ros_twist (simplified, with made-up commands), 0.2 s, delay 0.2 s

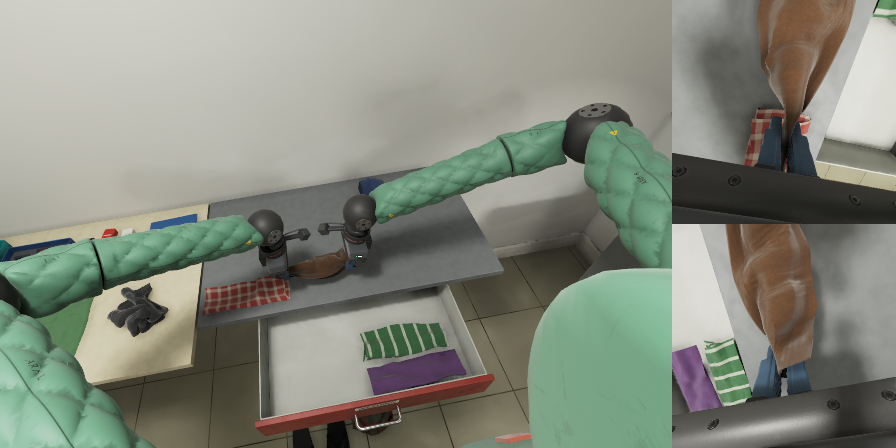R 687 13 828, 2 18 -98, 99 -12 0, 8. L 710 194 829, -1 -5 -100, -99 12 0, 7. Base. Camera 145 148 1645, 64 -13 -75, -28 -96 -7

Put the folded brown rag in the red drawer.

right_twist: {linear: {x: -0.133, y: 0.058, z: -0.004}, angular: {x: 0.00, y: 0.00, z: 0.00}}
right_gripper: {position: 0.007}
left_twist: {linear: {x: -0.132, y: 0.061, z: -0.001}, angular: {x: 0.00, y: 0.00, z: 0.00}}
left_gripper: {position: 0.007}
cmd_vel: {linear: {x: 0.000, y: 0.000}, angular: {z: 0.00}}
